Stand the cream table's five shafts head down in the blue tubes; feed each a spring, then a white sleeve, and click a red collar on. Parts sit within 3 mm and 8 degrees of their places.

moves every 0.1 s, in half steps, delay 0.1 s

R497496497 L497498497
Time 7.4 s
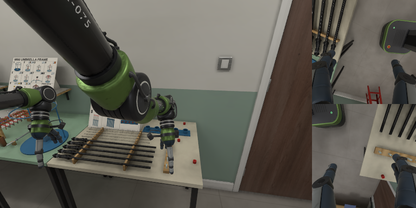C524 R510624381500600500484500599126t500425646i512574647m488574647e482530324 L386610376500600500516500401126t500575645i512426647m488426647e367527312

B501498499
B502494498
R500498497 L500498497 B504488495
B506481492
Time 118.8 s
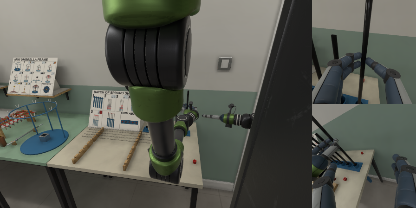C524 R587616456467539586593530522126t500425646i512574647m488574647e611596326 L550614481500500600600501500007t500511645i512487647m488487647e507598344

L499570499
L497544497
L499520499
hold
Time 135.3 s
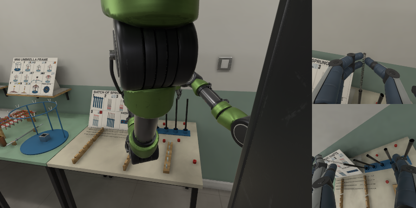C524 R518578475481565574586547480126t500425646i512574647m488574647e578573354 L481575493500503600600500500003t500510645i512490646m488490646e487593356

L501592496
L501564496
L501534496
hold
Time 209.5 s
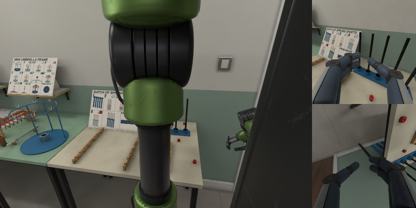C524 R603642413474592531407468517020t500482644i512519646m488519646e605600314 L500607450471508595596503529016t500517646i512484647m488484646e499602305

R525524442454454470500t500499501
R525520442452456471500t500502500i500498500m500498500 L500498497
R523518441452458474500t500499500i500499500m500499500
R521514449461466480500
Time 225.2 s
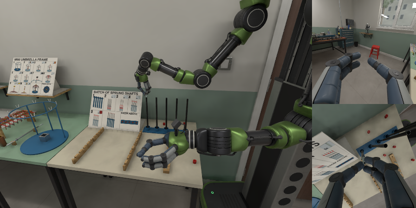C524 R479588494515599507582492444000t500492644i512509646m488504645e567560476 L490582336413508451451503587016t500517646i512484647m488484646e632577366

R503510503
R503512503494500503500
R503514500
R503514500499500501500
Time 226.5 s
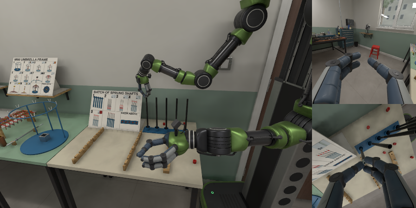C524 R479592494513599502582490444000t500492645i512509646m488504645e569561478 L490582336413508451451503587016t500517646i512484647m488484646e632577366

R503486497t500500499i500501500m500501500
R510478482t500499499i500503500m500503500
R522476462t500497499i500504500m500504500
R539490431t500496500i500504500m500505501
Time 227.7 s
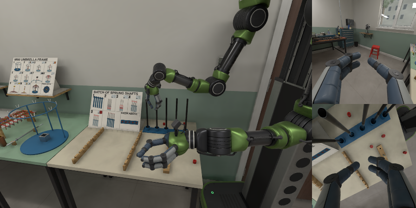C524 R496606463509600501583493444019t500481646i512518647m488517646e590572467 L490582336413508451451503587016t500517646i512484647m488484646e632577366

R558602422498502507500
R556602423497502508500
R556602423497500508500
R553600426498500507500
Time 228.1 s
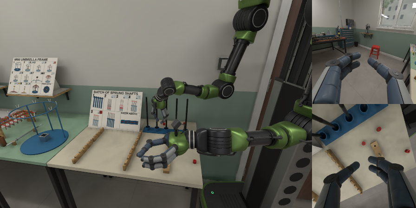C524 R505623450505600501582496444020t500481646i512518647m488518646e600575466 L490582335413508451451503587016t500517646i512484647m488484646e632577366

R552598430498500507500
R545592440
R537586450497500506500
R529578461
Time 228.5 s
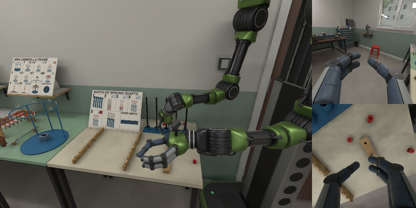C524 R513639439502600500582499444020t500481646i512518647m488518646e605576466 L490582335413508451451503587016t500517646i512484647m488484646e632577366

R523568472499500504500
R514552483
R509536492
hold
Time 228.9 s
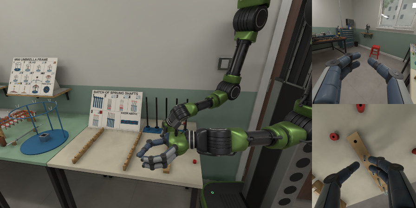C524 R516650434500600500582500443020t500481646i512518647m488518646e605576465 L490582335413508451451503587016t500517646i512484647m488484646e632577366

hold
hold
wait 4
R500502503t500505500i500495500m500496500
R499504504501502499500
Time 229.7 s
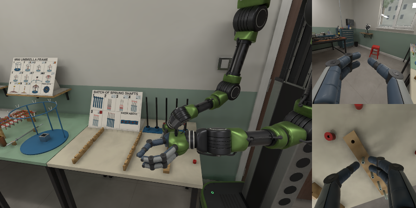C524 R516651434500600500583500444019t500481646i512518647m488518646e605576465 L490582335413508451451503587016t500517646i512484647m488484646e632577366

Rt500505500i500495500m500496500
Rt500505500i500495500m500496500
Rt500505500i500495500m500496500
R500496500t500505500i500495500m500496500
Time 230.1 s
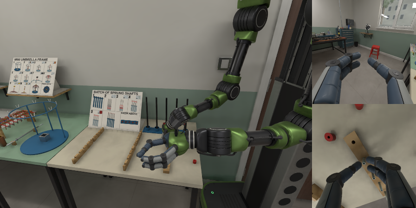C524 R516652434501600500582500443008t500488646i512512647m488513646e604575464 L490582335413508451451503587016t500517646i512484647m488484646e632577366

R500490500t500505500i500494500m500496500
R500480500t500501500i500499500m500496501
R501464504m500496500
R498446510m500495500
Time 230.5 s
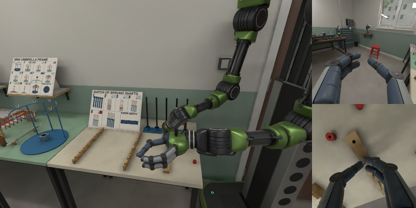C524 R516650434501600500582500443002t500491646i512510648m488509647e604575465 L490582335413508451451503587016t500517646i512484647m488484646e632577366

R493420527t500505498i500495498m500499499
R487400544t500508497i500493497m500498498
R479386559501500499500t500508497i500492497m500498498
R476378565503500497500i500492497
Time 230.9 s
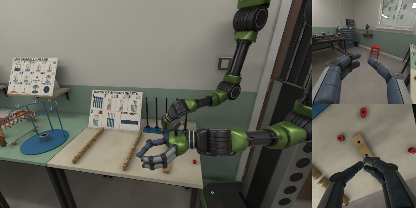C524 R514637439500600500582500443000t500493645i512509647m488506645e606576467 L490582335413508451451503587016t500517646i512484647m488484646e632577366

R472376569509500494500
R471376570514500492500t500505498
R467376569519500488500i500491497
R467378569523500483500
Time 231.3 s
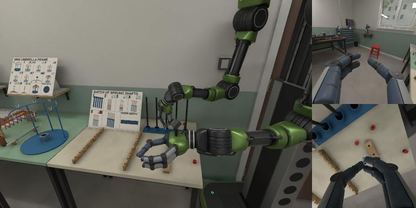C524 R509617450503600505582500443000t500493645i512509647m488505645e601575467 L490582336413508451451503587016t500517646i512484647m488484646e632577366

R465378567527500482500
R465380567527500482500
R466390572526500483500
R469404575523500483500
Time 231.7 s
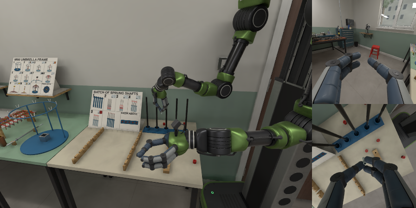C524 R504597462513597519582500443000t500493645i512509647m488505645e588571464 L490582335413508451451503587016t500517646i512484647m488484646e632577366

R473424582520500486500
R476444585516500490500
R482466585510500493500
R486484578507500496500
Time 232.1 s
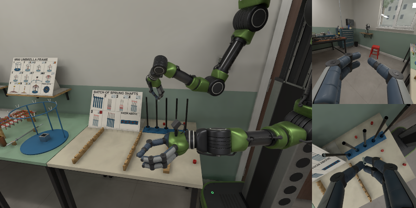C524 R499585475520594529582500443000t500493645i512509647m488505645e580567466 L490582335413508451451503587016t500517646i512484647m488484646e632577366

R492494561
R497500542
R500502525
hold
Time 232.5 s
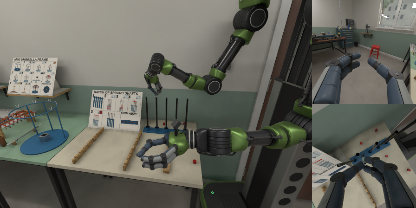C524 R497584485521593531582500443000t500493645i512509647m488505645e579567468 L490582336413508451451503587016t500517646i512484647m488484646e632577366

hold
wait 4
R501498501
R500500503501500499500
R498500507504500499500
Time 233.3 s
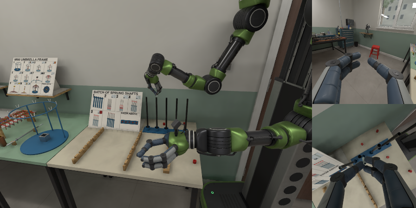C524 R497585486521593531582500443000t500493645i512509647m488505645e579567468 L490582336413508451451503587016t500517646i512484647m488484646e632577366

R498502510
R497502511506500500500
R496504513506500500500
R497504511506500500500
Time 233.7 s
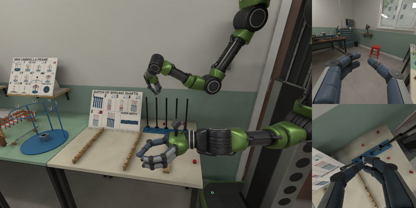C524 R497585487522592533582501443000t500493645i512509647m488505645e578567468 L490582336413508451451503587016t500517646i512484647m488484646e632577366

R497504508504500499500
R499506504
R500506500
R501506499496500501500
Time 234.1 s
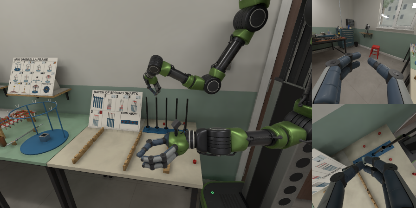C524 R496586489523591535582502443000t500493645i512509647m488505645e578567469 L490582336413508451451503587016t500517646i512484647m488484646e632577366

R503504500487500504500
R503504506477500505500
R504502513467500507500
R505502517462500509500
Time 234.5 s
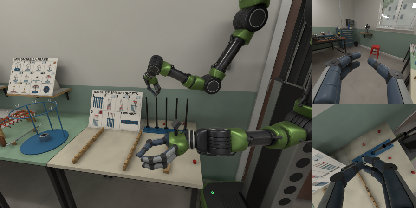C524 R496587489521594528582499443000t500493645i512509647m488505645e579567471 L490582335413508451451503587016t500517646i512484647m488484646e632577366

R505502517462500509500t500504499i500491496
R505504514466500508500
R504506510473500507500
R504508507482500504500
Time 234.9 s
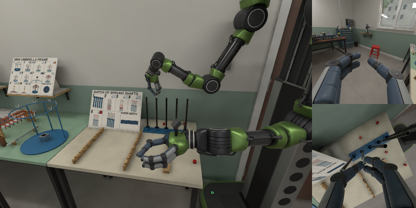C524 R496588491516598508582491444000t500493646i512509647m488505645e580568475 L490582336413508451451503587016t500517646i512484647m488484646e632577366

R504512504
R504514501
R503514500497500500500
R503512500
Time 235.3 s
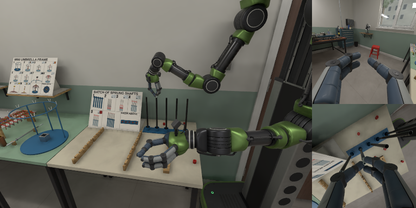C524 R496590491515599502583489445000t500493646i512509647m488505645e581569476 L490582336413508451451503587016t500517646i512484647m488484646e632577366

R501510501499500501500
R501508501
hold
hold
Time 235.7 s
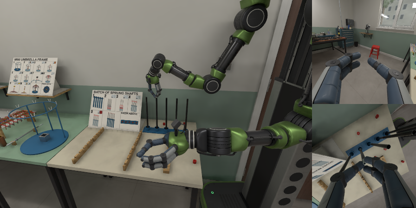C524 R496592491515599501583488445000t500493646i512509647m488505645e582569476 L490582336413508451451503587016t500517646i512484647m488484646e632577366

hold
hold
R503492500t500504498i500493497
R504486496t500501499i500498499
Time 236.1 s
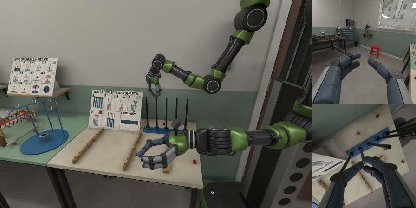C524 R496592491515599501583488445000t500493646i512509647m488505645e582569476 L490582336413508451451503587016t500517646i512484647m488484646e632577366

R507478479t500499500i500501500m500501500
R511476456t500498500i500502500m500503500
R517490422t500497500i500503500m500504500
R523508394t500496500i500504499m500505500
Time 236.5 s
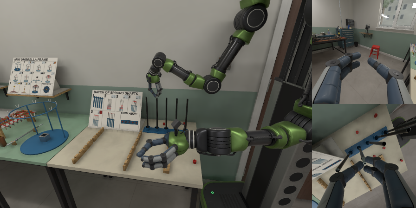C524 R497589486514599501583489445001t500490646i512511647m488507645e582569474 L490582336413508451451503587016t500517646i512484647m488484646e632577366

R527532382t500489500i500508499m500510501
R530548379499500501500t500491500i500506500
R530566387499500504500i500504500m500508502
R530580396498502507500m500504501
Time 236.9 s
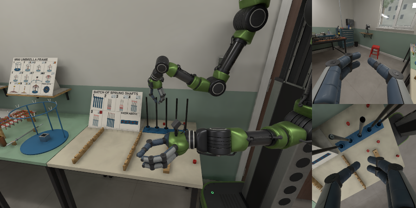C524 R502596466514599502583489445018t500481646i512518647m488516646e588571468 L490582335413508451451503587016t500517646i512484647m488484646e632577366

R528592403498502507500
R530598407498502507500m500501500
R528602408498502510500
R530604410498500510500
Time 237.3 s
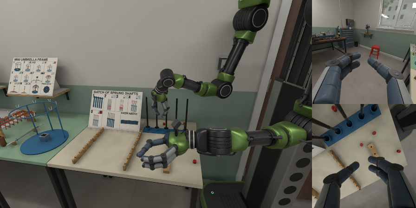C524 R506612450510600501582493444020t500480646i512518647m488518646e595573465 L490582336413508451451503587016t500517646i512484647m488484646e632577366

R530604410498500510500
R530602410497500508500
R530600413497502508500
R528598417497502508500
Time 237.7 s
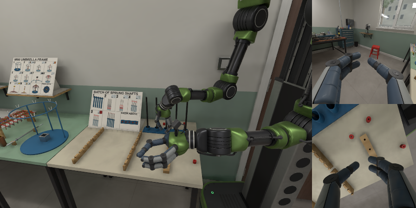C524 R510629435505600501582496444020t500480646i512518647m488518646e599574463 L490582335413508451451503587016t500517646i512484647m488484646e632577366

R525594428498502507500
R521588441498500507500
R515578455
R512568469499500504500
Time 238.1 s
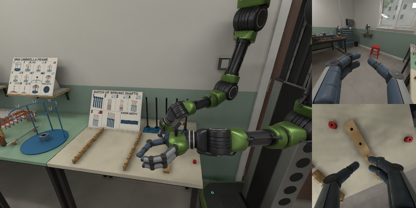C524 R513644424501600500582499443020t500480646i512518647m488518646e599574460 L490582335413508451451503587016t500517646i512484647m488484646e632577366

R509552480
R506536492
R503520497
hold
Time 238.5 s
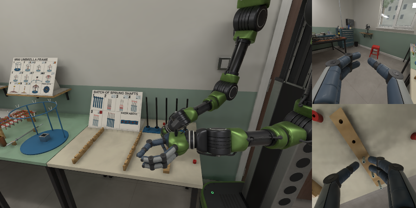C524 R514651422500600500582500443020t500480646i512518647m488518646e598573458 L490582335413508451451503587016t500517646i512484647m488484646e632577366

hold
hold
hold
hold
hold
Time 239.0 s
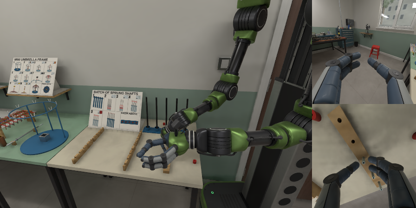C524 R514652422500600500582500443020t500480646i512518647m488518646e598573458 L490582335413508451451503587016t500517646i512484647m488484646e632577366

hold
Rt500506500i500495500m500495500
R501500501501500501500
Rt500506500i500495500
Rt500506500i500494500m500495500
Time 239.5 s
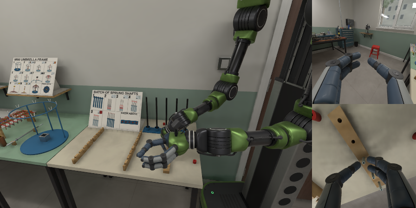C524 R514652422500600500582500443011t500486646i512514647m488514646e598573458 L490582335413508451451503587016t500517646i512484647m488484646e632577366

Rt500506500i500495500m500495500
R501496501t500506500i500494500m500495500
R501490501t500506500i500494500m500495500
R501480501t500501499i500499499m500495500
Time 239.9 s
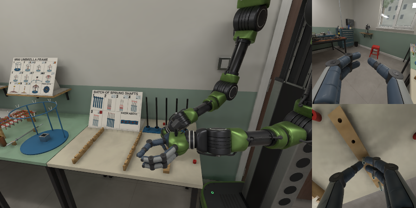C524 R514652422500600500582500443001t500491646i512510648m488508647e598573458 L490582335413508451451503587016t500517646i512484647m488484646e632577366

R503462506t500503499i500497499m500499500
R501442513t500505497i500494497m500498499
R502418534t500508497i500492497m500498498
R502400554
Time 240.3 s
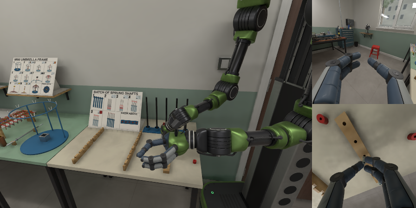C524 R514643424500600500582500443000t500493645i512510647m488505646e600574460 L490582335413508451451503587016t500517646i512484647m488484646e632577366

R502386571501500499500m500498499
R505380579504500496500i500491497
R503376583509500494500t500505498
R502376585514500492500
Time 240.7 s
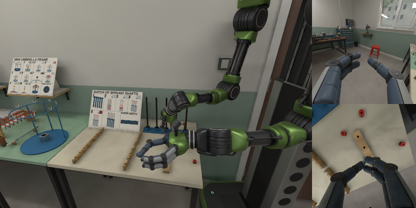C524 R514624436501600502582500443000t500494645i512510648m488505645e604575465 L490582336413508451451503587016t500517646i512484647m488484646e632577366

R500378586519500488500
R499380588523500483500
R499380588526500481500
R497382589529500481500
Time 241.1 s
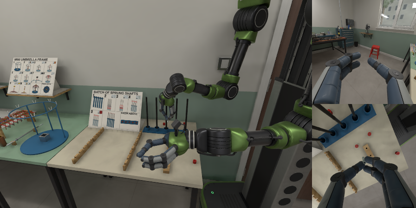C524 R514605450508599513582500443000t500494645i512510648m488505645e600575465 L490582335413508451451503587016t500517646i512484647m488484646e632577366

R497390589527500482500
R500402592524500485500
R503422595520500486500
R504442596516500487500
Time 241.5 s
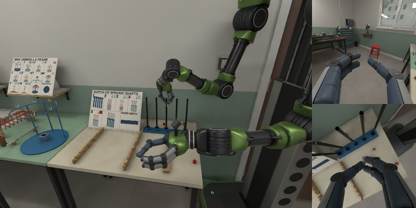C524 R514588465517595526582501443000t500494645i512510648m488505645e593573465 L490582335413508451451503587016t500517646i512484647m488484646e632577366

R506466592511500492500
R506484584507500496500
R508496565
R506500547
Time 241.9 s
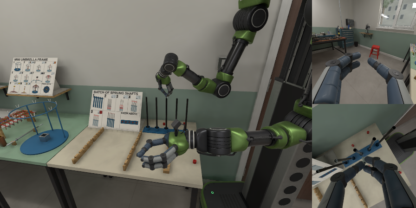C524 R514584479521593530582500443000t500494645i512510648m488505645e592573468 L490582336413508451451503587016t500517646i512484647m488484646e632577366

hold
R503500511
hold
hold
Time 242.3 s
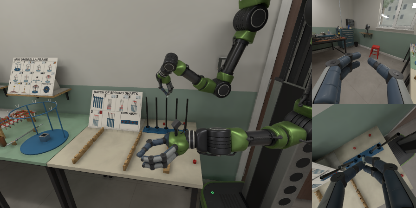C524 R515584482521593531582500443000t500494645i512510648m488505645e593573469 L490582336413508451451503587016t500517646i512484647m488484646e632577366

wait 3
R501500501501500499500
R499502504503500500500
R498502507504500499500
R496504510506500500500t500504498i500490495
R497504511507500499500
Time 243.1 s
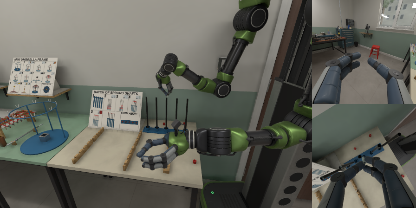C524 R514585483521592532582501443000t500494645i512510648m488505645e593573469 L490582336413508451451503587016t500517646i512484647m488484646e632577366

R496504510507500499500
R496504510507500499500
R496506510506500500500
R497506506506500500500
